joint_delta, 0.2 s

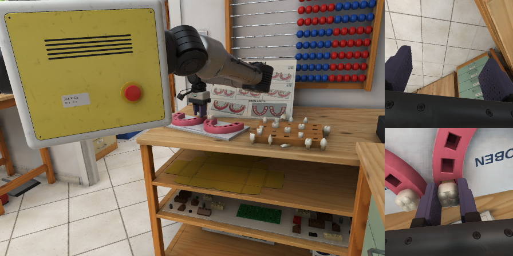R joints 43 63 -48 95 70 -90 92, 492 -449 842, -1 0 -100, 93 38 -1, 26. L joints 108 20 -86 102 109 -96 84, 449 16 1140, 0 0 -100, 0 -100 0, 94. Torso joints 295. Base. Camera -672 18 1196, 89 -32 -32, -36 -93 -6

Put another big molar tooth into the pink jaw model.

R496497498493496507496492 L500500500500500500500500
